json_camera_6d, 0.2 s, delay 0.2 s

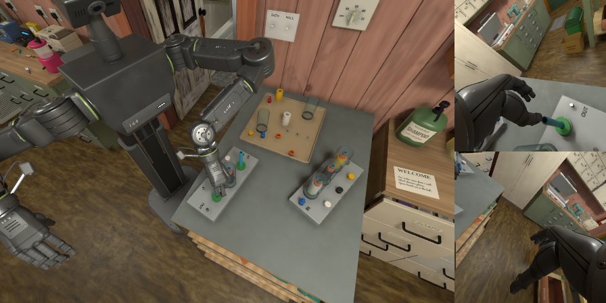R -383 196 466, 4 58 82, 75 53 -41, 81, tips 13 -10 103, 18 89 104, 3 90 105, -11 90 102, -24 88 86. L -36 122 680, 4 58 82, -47 -71 52, 31, tips 12 -17 105, 20 -60 105, 5 -61 106, -9 -34 56, -18 -32 50. Base. Camera 1651, -4 -58 -81
{"right": {"position": [-0.383, 0.196, 0.466], "rotation": [0.665, -0.624, 0.409, 0.745, 0.527, -0.408], "gripper": 0.081, "thumb": [0.013, -0.010, 0.103], "index": [0.018, 0.089, 0.104], "middle": [0.003, 0.090, 0.105], "ring": [-0.011, 0.090, 0.102], "little": [-0.024, 0.088, 0.086]}, "left": {"position": [-0.036, 0.122, 0.680], "rotation": [-0.880, 0.407, -0.246, -0.474, -0.708, 0.524], "gripper": 0.031, "thumb": [0.012, -0.017, 0.105], "index": [0.020, -0.060, 0.105], "middle": [0.005, -0.061, 0.106], "ring": [-0.009, -0.034, 0.056], "little": [-0.018, -0.032, 0.050]}, "base": [0.000, 0.000, 0.000]}

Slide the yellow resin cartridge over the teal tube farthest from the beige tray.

{"right": {"position": [-0.383, 0.196, 0.466], "rotation": [0.665, -0.624, 0.409, 0.745, 0.528, -0.407], "gripper": 0.081, "thumb": [0.013, -0.010, 0.103], "index": [0.018, 0.089, 0.104], "middle": [0.003, 0.090, 0.105], "ring": [-0.011, 0.090, 0.102], "little": [-0.024, 0.088, 0.086]}, "left": {"position": [-0.009, 0.078, 0.683], "rotation": [-0.856, 0.441, -0.270, -0.516, -0.688, 0.510], "gripper": 0.054, "thumb": [0.012, -0.006, 0.105], "index": [0.020, -0.073, 0.105], "middle": [0.005, -0.073, 0.105], "ring": [-0.009, -0.034, 0.056], "little": [-0.018, -0.032, 0.049]}, "base": [0.000, 0.000, 0.000]}
